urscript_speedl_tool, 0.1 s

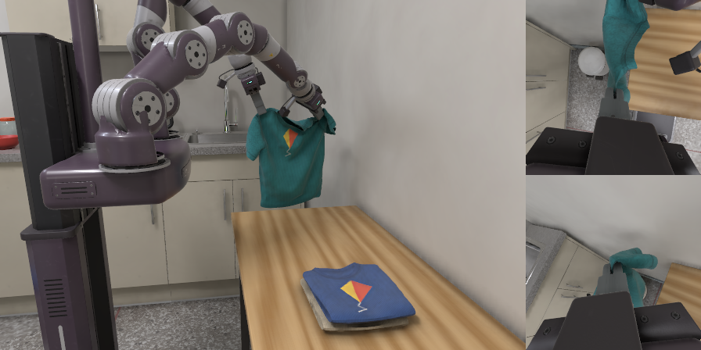R 187 94 1273, 43 56 71, 64 36 -68, 3. L -6 76 1250, 35 91 21, 7 20 -98, 2. Base. Camera 421, 0 23 97, 100 1 0

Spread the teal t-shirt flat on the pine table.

speedl(in_tool([-0.076, 0.031, 0.059, 0.00, 0.00, 0.00]), a=5) # right
rq_move(255) # right
speedl(in_tool([-0.032, 0.013, 0.091, -0.09, -0.08, 0.00]), a=5) # left
rq_move(255) # left
set_base([0.000, 0.000, 0.00])
